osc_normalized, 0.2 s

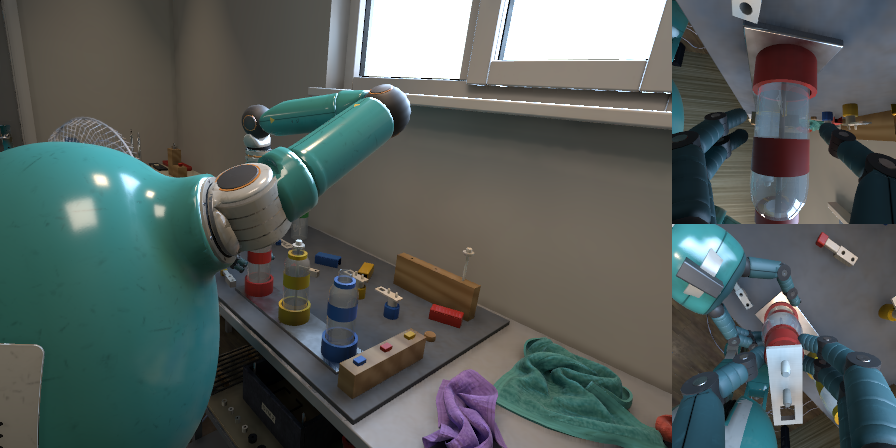R 386 -157 206, 4 -3 -100, 18 -98 4, 26, tips 0 -24 145, 12 21 146, -12 18 146. L 399 -144 100, -48 -69 -54, 82 -57 -1, 72, tips 0 44 145, 12 -45 147, -12 -44 147. Base. Camera -514 -393 510, 95 6 -31, 9 -99 8

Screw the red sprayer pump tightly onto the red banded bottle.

[0.001, 0.001, -0.003, -0.001, -0.004, -0.677, 0.82, 0.000, 0.000, 0.000, 0.000, 0.000, 0.000, 0.000, 0.000, 0.000, -0.018, -0.026, -0.018, 0.000, 0.000, 0.000, -0.03, 0.000, -0.006, 0.000, 0.000, 0.011, 0.000, 0.000, 0.012, 0.000, 0.000, 0.000, 0.000]
